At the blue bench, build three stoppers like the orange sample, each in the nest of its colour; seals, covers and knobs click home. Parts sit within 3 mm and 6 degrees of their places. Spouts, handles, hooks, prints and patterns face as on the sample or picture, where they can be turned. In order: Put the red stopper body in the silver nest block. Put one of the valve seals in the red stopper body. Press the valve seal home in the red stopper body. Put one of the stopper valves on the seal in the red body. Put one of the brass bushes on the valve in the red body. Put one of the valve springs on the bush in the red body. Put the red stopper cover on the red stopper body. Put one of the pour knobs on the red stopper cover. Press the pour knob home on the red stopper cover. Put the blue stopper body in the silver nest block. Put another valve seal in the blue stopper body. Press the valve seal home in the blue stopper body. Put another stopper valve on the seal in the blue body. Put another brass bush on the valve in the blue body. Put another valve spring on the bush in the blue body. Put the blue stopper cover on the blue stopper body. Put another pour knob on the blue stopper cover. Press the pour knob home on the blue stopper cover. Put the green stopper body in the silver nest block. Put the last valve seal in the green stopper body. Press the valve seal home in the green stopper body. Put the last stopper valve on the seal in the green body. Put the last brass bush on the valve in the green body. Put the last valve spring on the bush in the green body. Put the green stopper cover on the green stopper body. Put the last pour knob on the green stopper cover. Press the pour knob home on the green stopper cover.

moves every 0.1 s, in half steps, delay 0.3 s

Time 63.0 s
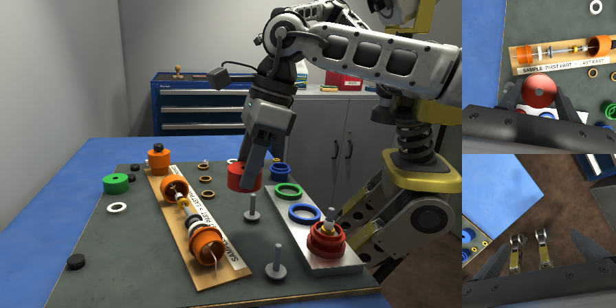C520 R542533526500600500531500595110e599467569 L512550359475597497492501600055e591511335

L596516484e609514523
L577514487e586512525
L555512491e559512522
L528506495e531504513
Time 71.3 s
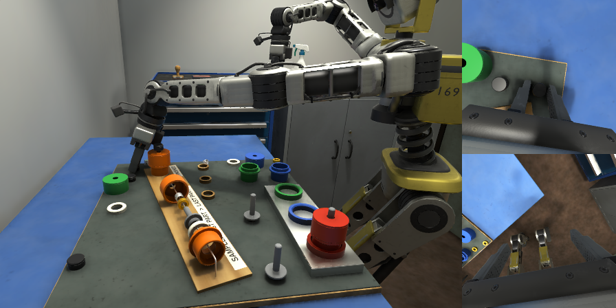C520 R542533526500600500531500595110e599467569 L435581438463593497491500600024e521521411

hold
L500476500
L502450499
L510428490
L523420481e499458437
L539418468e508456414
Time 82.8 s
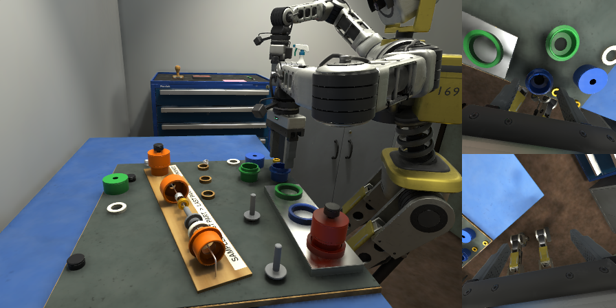C520 R542533526500600500531500595110e599467569 L534571430500600500466500594069e540515358

L500530500
L500528500500500500493
L500522500
L500514500
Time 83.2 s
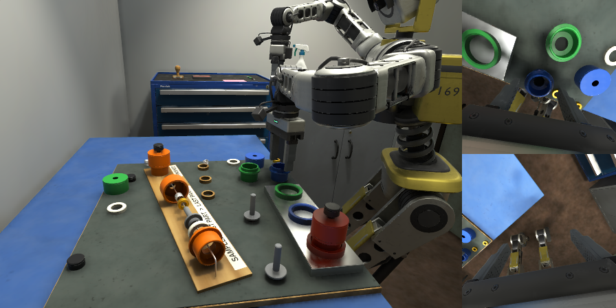C520 R542533526500600500531500595110e599467569 L534574430500600500466500594069e541517359

hold
hold
L500500500500500500494
hold
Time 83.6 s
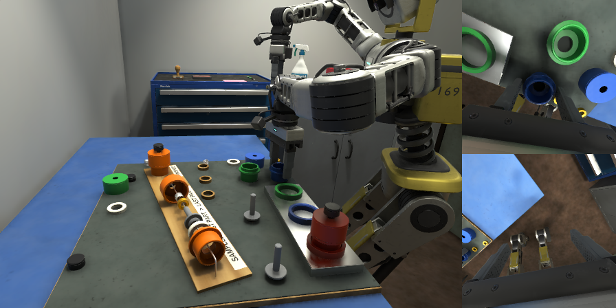C520 R542533526500600500531500595110e599467569 L534579430500600500466500594062e541518359

L500500500500500500494
hold
L500500500500500500494
hold
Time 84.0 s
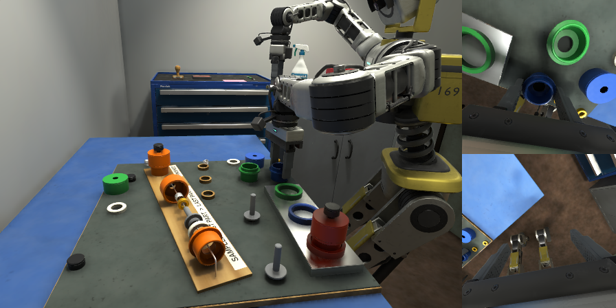C520 R542533526500600500531500595110e599467569 L534579430500600500466500594056e541518359

hold
L501482484
L501464467
L503454449
L504454433
L508462414
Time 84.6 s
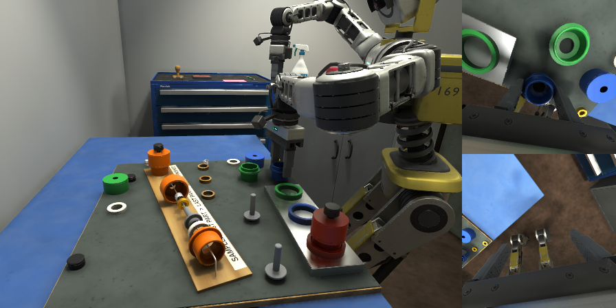C520 R542533526500600500531500595110e599467569 L534575427500600500466500594055e543516356

L509474398
L508488389
L508498387
L508508389e621486471
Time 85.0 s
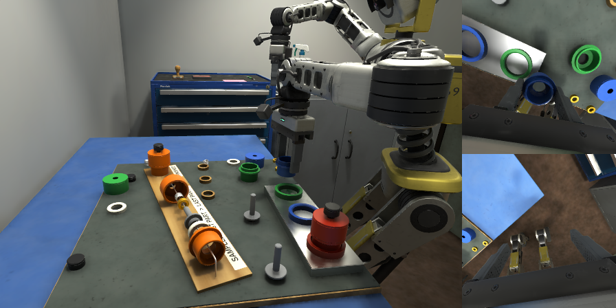C520 R542533526500600500531500595110e599467569 L536567412500600500466500594055e556512346

L508512397e608494483
L506514418
L505512441
L503508469
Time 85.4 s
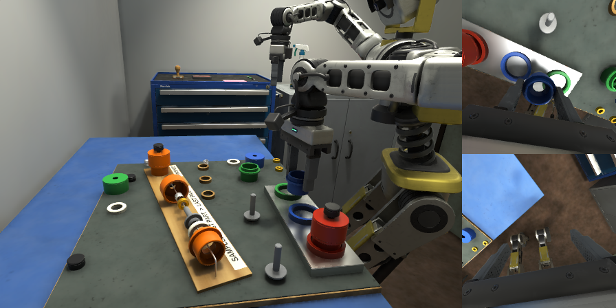C520 R542533526500600500531500595110e599467569 L538567389500600500466500594055e583507336

hold
L499500498
hold
L500500500
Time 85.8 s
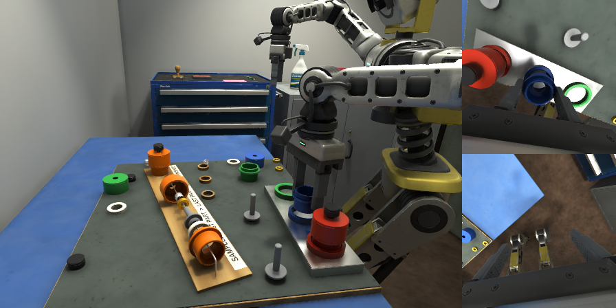C520 R542533526500600500531500595110e599467569 L538569378500600500466500594055e596506335

L501506502
L501512502
L500514500
L498512501
L500512500
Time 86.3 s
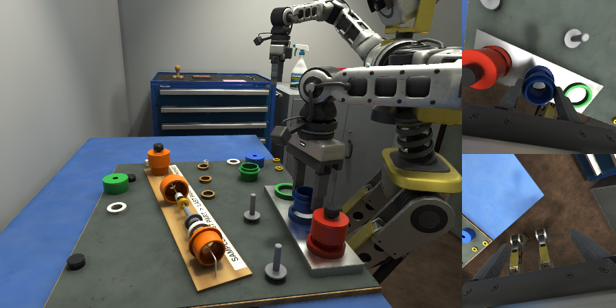C520 R542533526500600500531500595110e599467569 L538570378500600500466500594055e596506335

L500514500
L500510500
L500506500
hold
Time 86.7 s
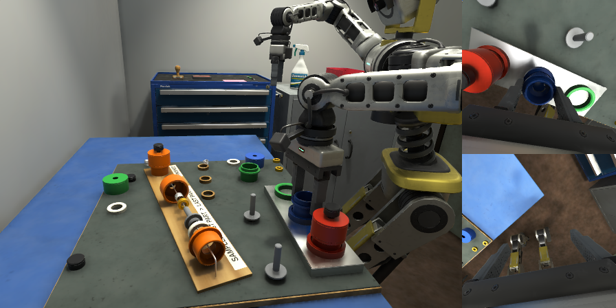C520 R542533526500600500531500595110e599467569 L538573378500600500466500594055e595506335

hold
hold
L500500500500500500510
hold
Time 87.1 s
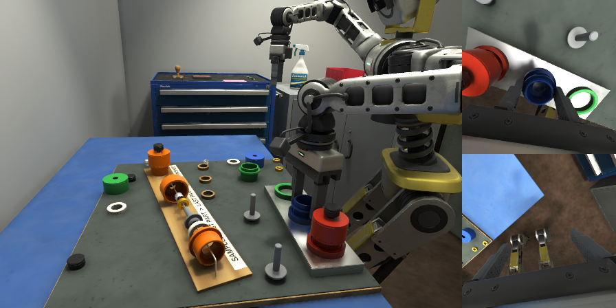C520 R542533526500600500531500595110e599467569 L538574378500600500466500594055e595506335

hold
hold
L496490501
L488470501500502500500
L475456503500506503500
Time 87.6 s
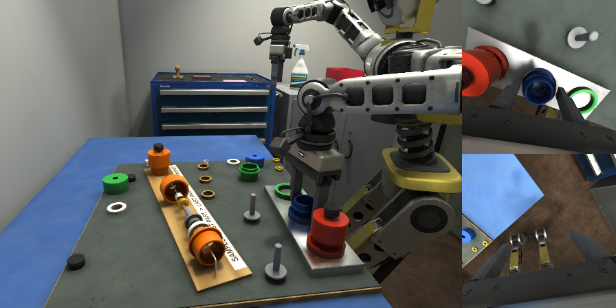C520 R542533526500600500531500595110e599467569 L538574378500600500466500594065e595506335

L459454504500508503500
L439458504500512503500
L423464505499514506500
L408472509497518507485
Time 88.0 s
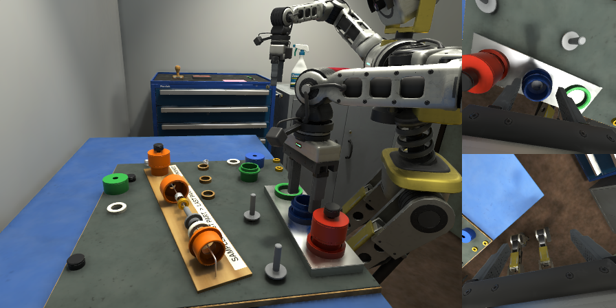C520 R542533526500600500531500595110e599467569 L535568378499600500469500595065e591506335

L394476509499520508500
L385482510499522508500
L385488510499522508500
L385492510499522508500
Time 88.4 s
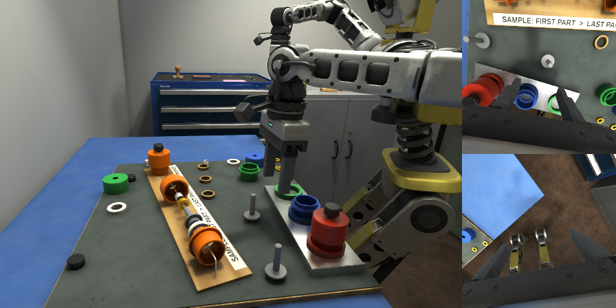C520 R542533526500600500531500595110e599467569 L517560380495600499480500598050e575508338

L385494510500522510500e424504539
L385500510498524511500e427502542
L385506510498524511500e430502547
L382510510500522510500
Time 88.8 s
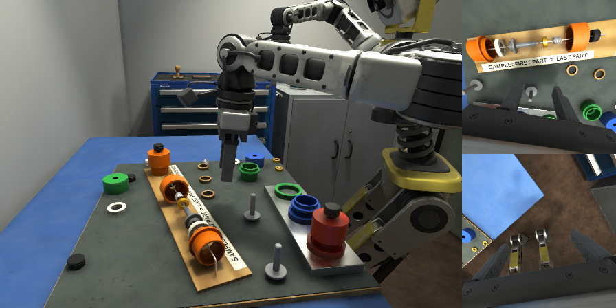C520 R542533526500600500531500595110e599466569 L492558382490599500496499600050e557510345

L382514510502522510500
L389526510502522510500
L399540510500520510500
L414554507499516508500
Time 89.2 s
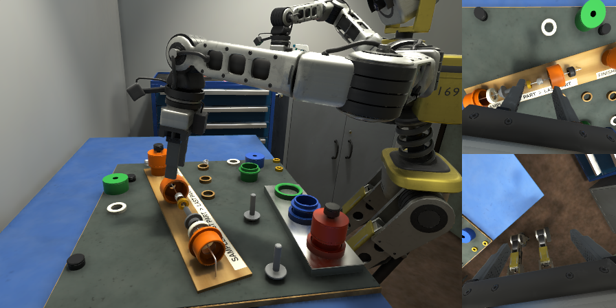C520 R542533526500600500531500595110e599467569 L468559384484599503513499599050e541512357

L430562505500512507500
L450562501499508506500
L467556499499506506500
L483540497
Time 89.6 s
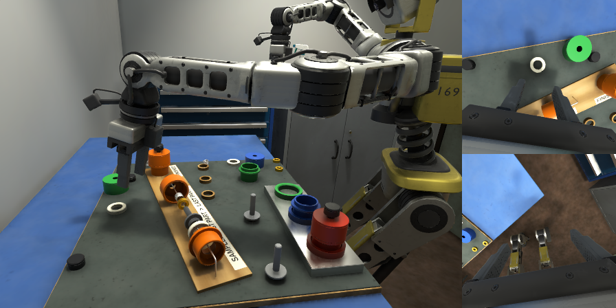C520 R542533526500600500531500595110e599467569 L448568386479598506527499596050e529516373

L493518497
L497504500500500500500
hold
L500500500
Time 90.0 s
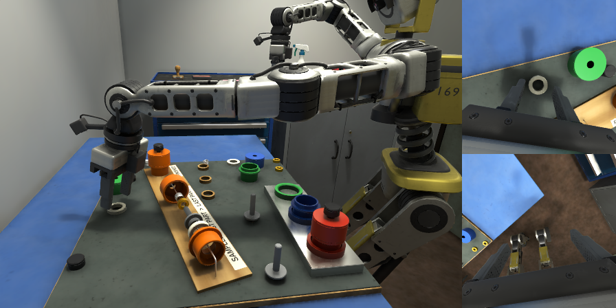C520 R542533526500600500531500595110e599467569 L442578387477597507530500595050e526519381

L500504500
L499514498
L498518501500500500497
L498516501500500500496
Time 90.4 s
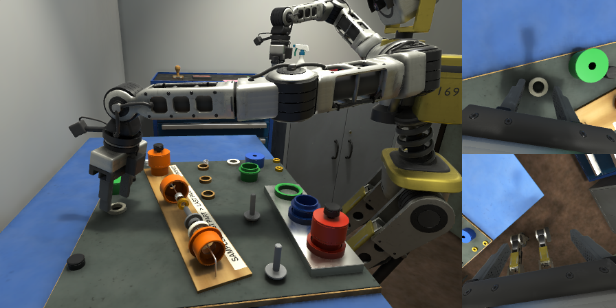C520 R542533526500600500531500595110e599467569 L442578387477597508530500595050e526519381

L500508500
L500504500500500500497
hold
hold
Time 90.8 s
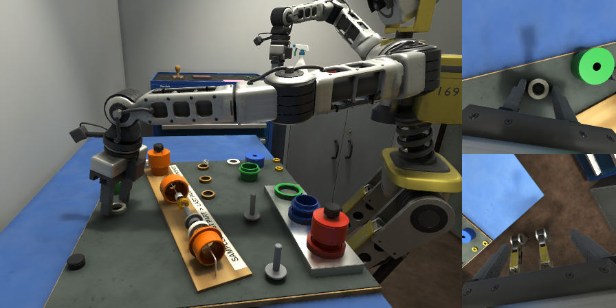C520 R542533526500600500531500595110e599467569 L441581387477597507530500595046e526521383

L500500500500500500497
hold
L500500500500500500497
hold
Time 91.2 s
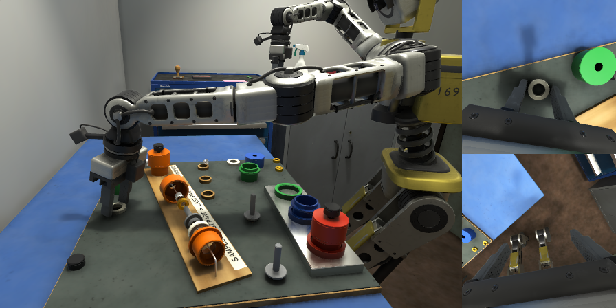C520 R542533526500600500531500595110e599467569 L441582387477597507530500595040e526521383

L502500499500500500497
hold
hold
L500500500500500500497
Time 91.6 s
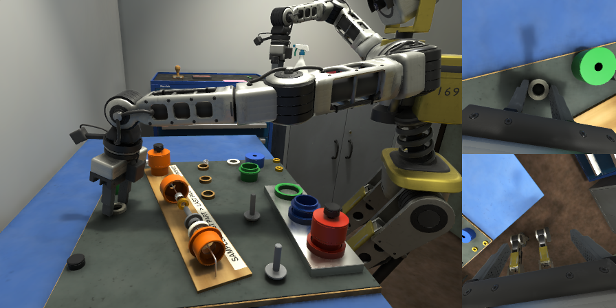C520 R542533526500600500531500595110e599467569 L441582387477597507530500595037e526521383

hold
hold
L500500500500500500497
L506486498
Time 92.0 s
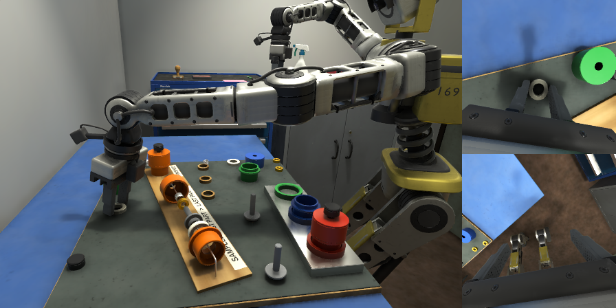C520 R542533526500600500531500595110e599467569 L441581387477597507530500595033e526521382

L520462498500502500500
L537436496500506500500e536468426
L555418495500508500497
L574420494500508500496
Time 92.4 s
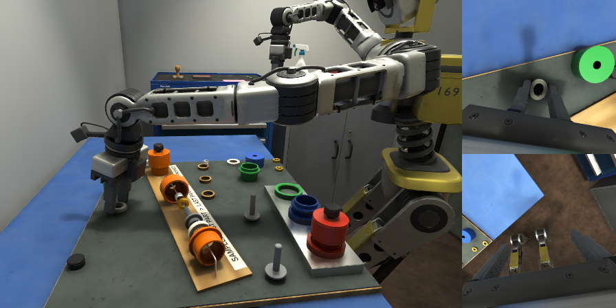C520 R542533526500600500531500595110e599467569 L443578386477597508531500595031e528520378

L592432491500510500508
L601448490502512499508
L608462490502512499500
L611476490500514497500
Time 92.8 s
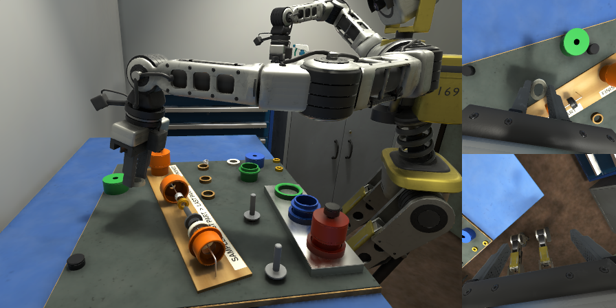C520 R542533526500600500531500595110e599467569 L458562385477597508537501593029e540513359

L611490490500514497500
L609500492500514497500
L609508492502514499500
L611514490502514499500
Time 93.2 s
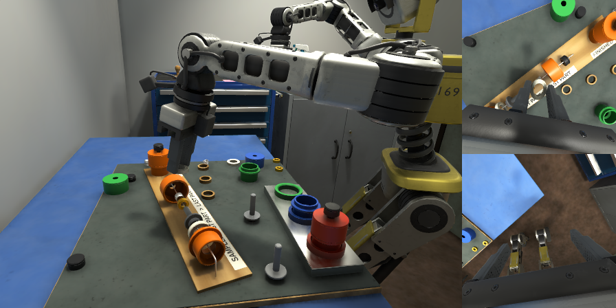C520 R542533526500600500531500595110e599467569 L481556383478597511545501589029e558511345

L610518489502512499500e596490469
L610522489499512498500
L609522492500514500500
L608524490500514497500
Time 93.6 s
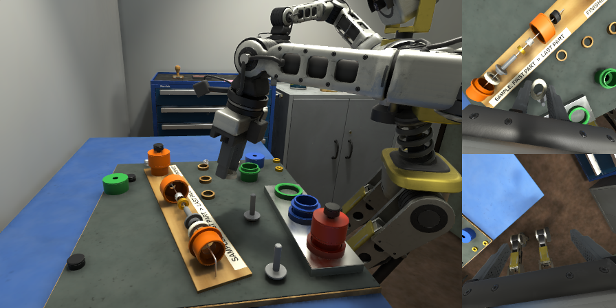C520 R542533526500600500531500595110e599467569 L505559381479597513553500585029e578508337

L604522491502512499500
L587520492502510499500e592494509
L567516494500508500500
L542512497499506498500
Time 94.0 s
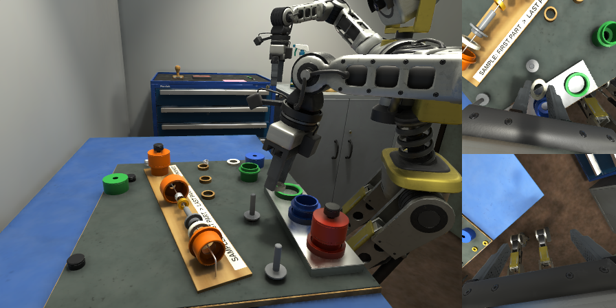C520 R542533526500600500531500595110e599467569 L528564379481597515561500579029e601504336

L519506499
hold
L499500498
hold
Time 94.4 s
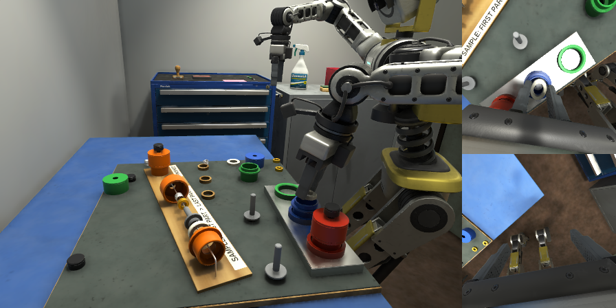C520 R542533526500600500531500595110e599467569 L538566379481597515565500576029e611504337

hold
L499506498
L499510498
L500510500
L500508500
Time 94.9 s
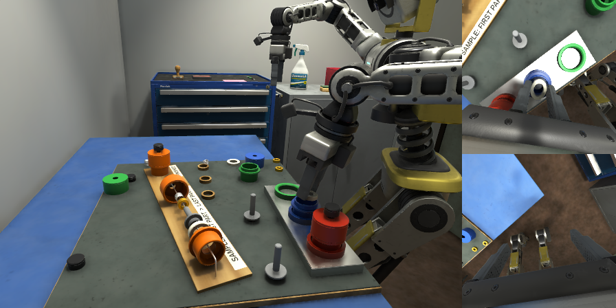C520 R542533526500600500531500595110e599467569 L538566379482597515565500576029e611504337

L500506500
hold
hold
hold
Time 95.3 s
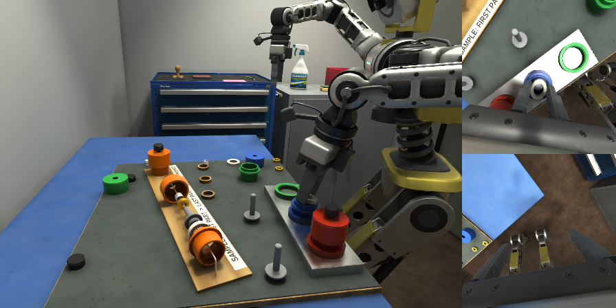C520 R542533526500600500531500595110e599467569 L538568378482597515565500576029e611504337

L500500500500500500513
hold
hold
hold
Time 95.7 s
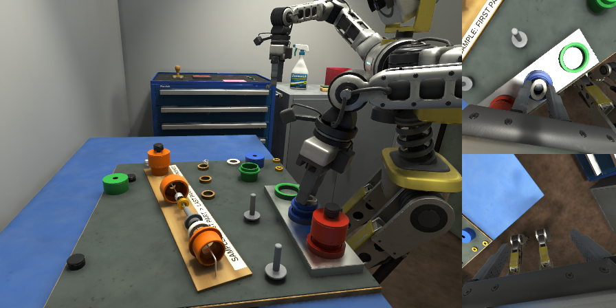C520 R542533526500600500531500595110e599467569 L538568378482597515565500576029e611504337

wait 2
L500500500491500491467
L502500499483500480500
L502502499480500475500
L502504499478500476500
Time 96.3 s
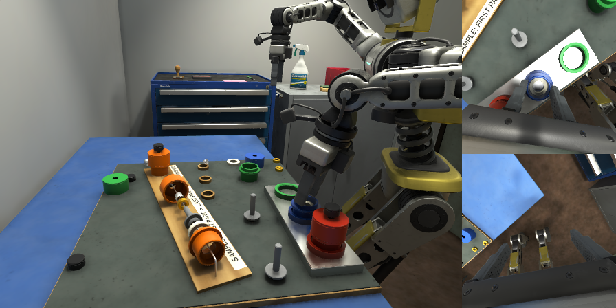C520 R542533526500600500531500595110e599467569 L538568378482597515564500576042e609503337

L502512499487500485500
L500520500
L502526499
L502526499
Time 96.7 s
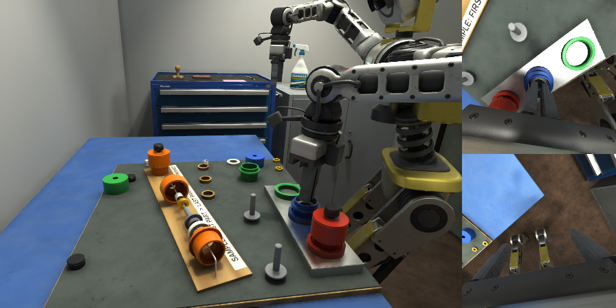C520 R542533526500600500531500595110e599467569 L538569378499600501565500576007e595503335

L500526500
L500534500
L500536500
hold
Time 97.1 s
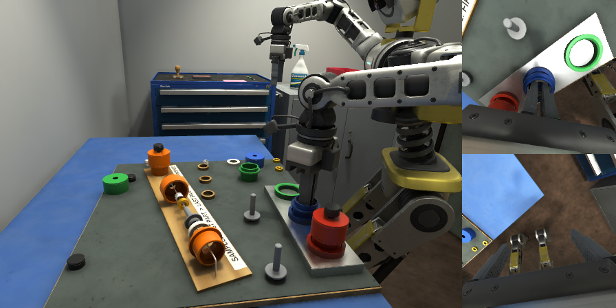C520 R542533526500600500531500595110e599466569 L538572378499600500564500576007e595503335

hold
hold
L500516500e500508500
L500496500
L500476500
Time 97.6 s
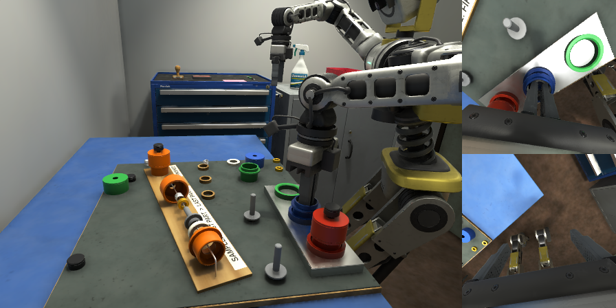C520 R543533526500600500531500595110e599467569 L538572378499600500564501576007e595503335

L498458497
L491460484
L480470465
L470482443
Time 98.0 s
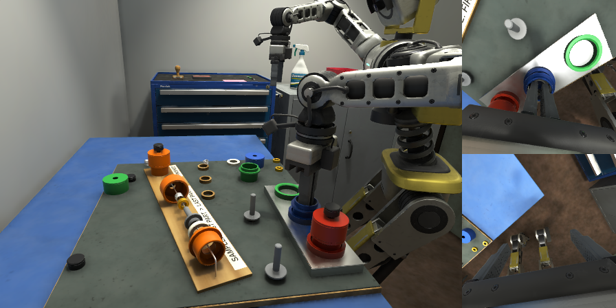C520 R542533526500600500531500595110e599467569 L538569378500600500564500576007e596504335

L460488426500500500516e500504500
L454496415e494506499
L452504411e487504499
L454508415e480506499
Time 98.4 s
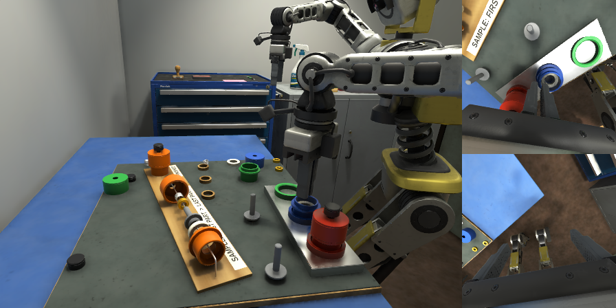C520 R542533526500600500531500595110e599467569 L533563369500600500565500576007e597504335

L458510420498500501500
L466512434
L474512452
L485508476
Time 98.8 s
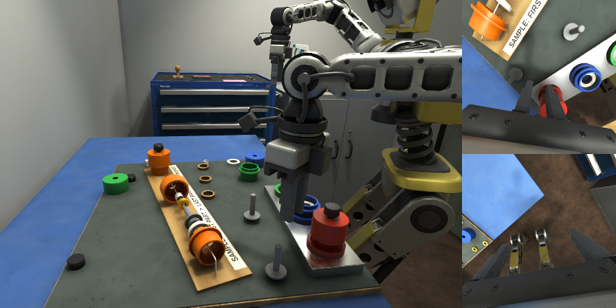C520 R542533526500600500531500595110e599467569 L524564350501600501564499576023e593505335

hold
hold
hold
L500514500
